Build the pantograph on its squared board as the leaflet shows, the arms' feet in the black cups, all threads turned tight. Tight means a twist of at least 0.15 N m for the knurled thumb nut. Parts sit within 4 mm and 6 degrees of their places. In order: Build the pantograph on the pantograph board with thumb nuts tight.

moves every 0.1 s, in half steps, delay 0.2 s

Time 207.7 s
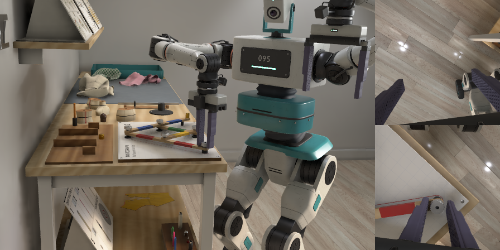C514 R515607600501600500576500435034e474533663 L592550539500600500423500564128e657504571

R500500500500404500500
R499500499500440500500
R500500500
hold
R500500500499500501466
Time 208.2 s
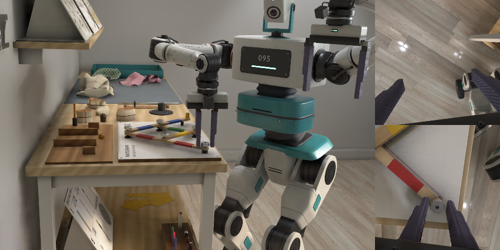C514 R515607600501600500599499513034e474535663 L592550539500600500423500564128e657504571

hold
hold
hold
hold
hold
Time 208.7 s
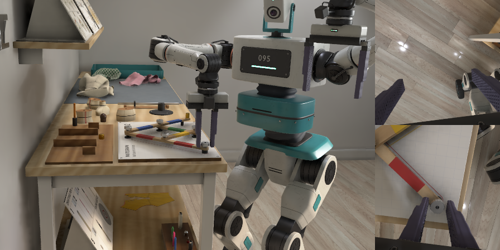C514 R515607600500600500599500515034e473535663 L592550539500600500423500564128e657504571

hold
hold
R500500500501544499500
R500500500501588499500
R501500501500604500500
R501500501500604500500
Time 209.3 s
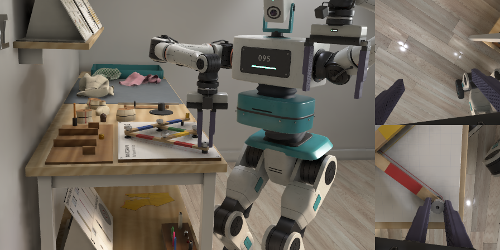C514 R515607600500600500600500492024e474535663 L592550539500600500423500564128e657504571

R501500501500604500500e501486501
R500500500500606500500
R500500500500606500500
R500500500500606500500
R500500500500606500500
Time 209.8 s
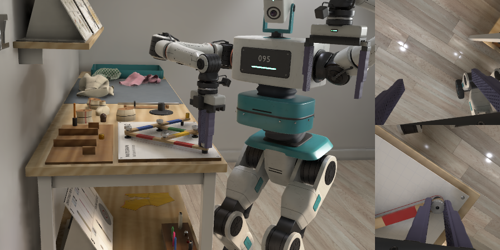C514 R515607600500600500548500412023e474533663 L592550539500600500423500564128e657504571

R500500500500604500500
R500500500500604500500
R500500500500606500500e501486501
R500500500500606500500
R500500500500606500500
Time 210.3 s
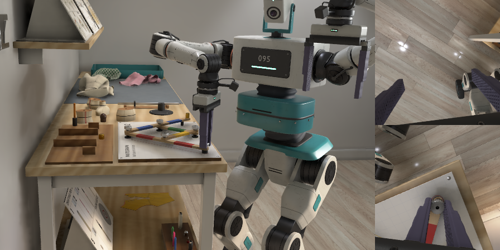C514 R515607600500600500453500412023e474531663 L592550539500600500423500564128e657504571

R500500500500604500500
R500500500500604500500
R500500500500606500500
R500500500500606500500e504480501
R500500500500606500500
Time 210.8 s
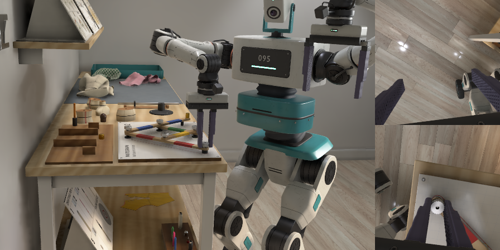C514 R515607600500600500400500492023e475529663 L592550539500600500423500564128e657504571

R500500500500606500500
R501500501500606500500
R501500501500602500500
R501500501500588500500
R500500500500568500500
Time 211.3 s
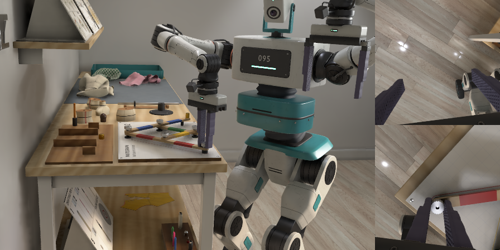C514 R514607600500600500438500578023e476525663 L592550539500600500423500564128e657504571

R500500500500540500500
hold
hold
R499500499500502500510
hold
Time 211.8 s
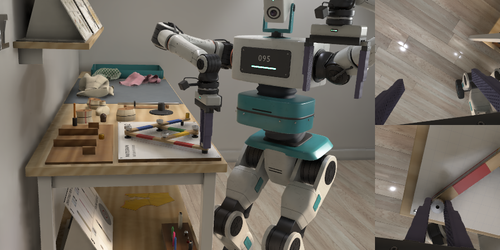C514 R515607600500600500473500596025e476523663 L592550539500600500423500564128e657504571

hold
hold
R500500500
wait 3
R497478503500502500500
R490456507499506501489
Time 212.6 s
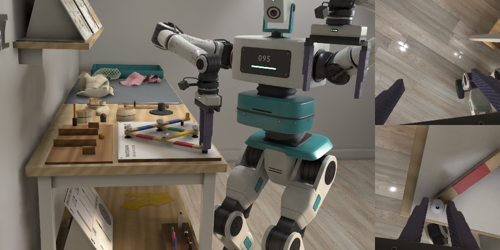C514 R515607600500600500474500597035e476523663 L592550539500600500423500564128e657504571

R462456527493522505500
R430468550486540506500
R409480563480550506500
R402488568479554505500
R400492571479554505500e464496628
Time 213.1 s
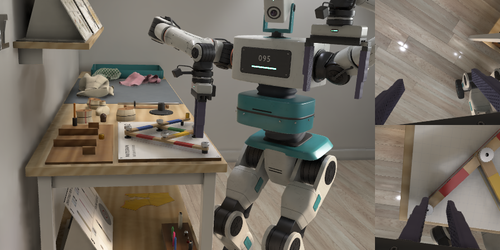C514 R506599606497600494490506599035e471517674 L592550539500600500423500564128e657504571

R400490571478554504500e474506631
R401490569476554500500e482522638
R401490569474554498500
R401490569474554495500
R400490571473552494500
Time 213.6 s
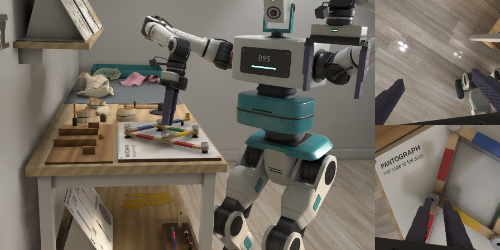C514 R479596625487596476540528588024e462519711 L592550539500600500423500564128e657504571

R400490571471552493500
R400488571470552491500
R400488571468550490500
R401490572468548487500
R400488571467546486500
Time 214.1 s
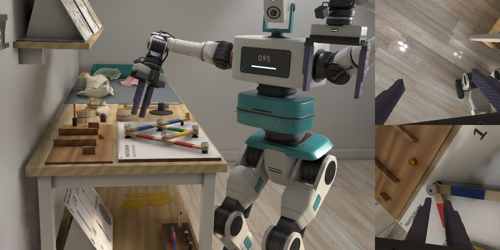C514 R452593644477588459577543547024e468536747 L592550539500600500423500564128e657504571

R400488571465546484500e553556554
R401488569464544483500
R401488569462542482500
R401490572462542479500
R403486571462540479500e519524512
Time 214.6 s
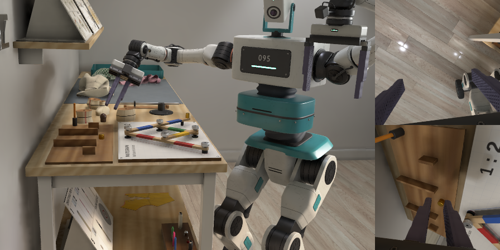C514 R424589663468576444593536496024e482551765 L592550539500600500423500564128e657504571

R407488569464536477500e510522504
R416492562465532479500e500514497
R438502544475524485500e500508497
R463514526486514492500
R484512512493506496500
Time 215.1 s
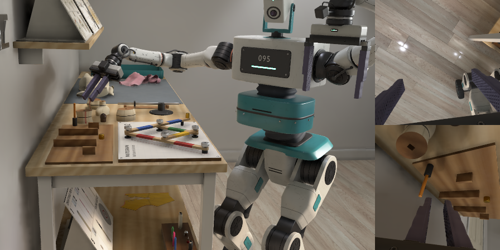C514 R399586681461562432589507455024e487557768 L592550539500600500423500564128e657504571

R496506504
hold
hold
hold
R494506492
R488514484
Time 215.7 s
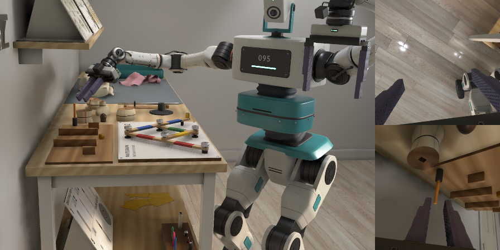C514 R394588685459559430586500450024e487558768 L592550539500600500423500564128e657504571

R485518481
R486516479e486476492
R488516481e486472492
R488518481e481472488
R488516481e482476487
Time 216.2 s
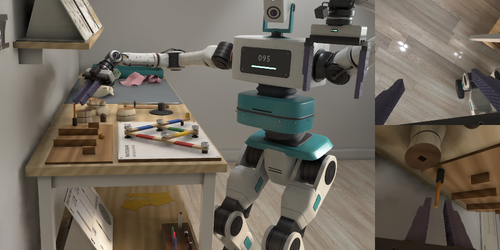C514 R391592681459559430586500450024e483554766 L592550539500600500423500564128e657504571

R489516482
R494508489
hold
hold
R500500500500500500476
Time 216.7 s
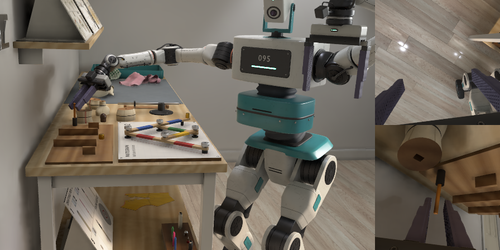C514 R388596676460559430586500450024e479549762 L592550539500600500423500564128e657504571

hold
hold
hold
hold
hold
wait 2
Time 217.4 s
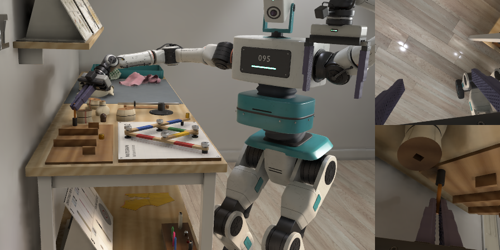C514 R388596676459559430586500450007e479549762 L592550539500600500423500564128e657504571

R500494500
R500486500
R500478500
R500472500
R500470500
R504470501
R518474501500494500500
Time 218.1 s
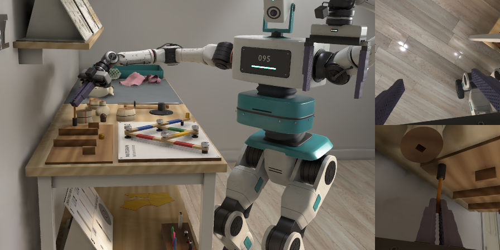C514 R388591676459559430586500450007e479549763 L592550539500600500423500564128e657504571

R540482504500486500500
R570488507500476500500
R598492509500468500500
R615492511500462500500e544540529
R622492512499458499500e545542525
